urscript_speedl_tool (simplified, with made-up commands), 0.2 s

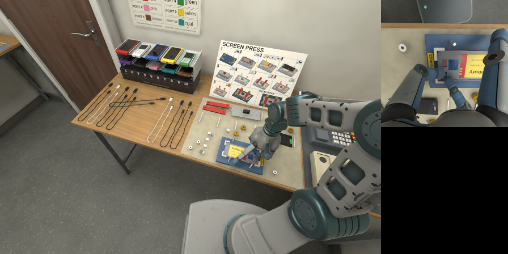R 291 654 355, -1 100 1, -45 -1 89, 7, tips 0 -13 156, 119 0 143, 0 13 156, -120 0 142. Base. Camera 691, 0 80 60, 100 0 0

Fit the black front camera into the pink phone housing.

speedl(in_tool([0.001, -0.002, -0.037, 0.00, 0.00, 0.00]), a=5)
rq_move(226)
set_thumb([0.000, -0.006, 0.004])
set_index([0.008, 0.000, -0.009])
set_middle([0.000, 0.000, 0.000])
set_ring([-0.002, 0.000, -0.005])
set_base([0.000, 0.000, 0.00])
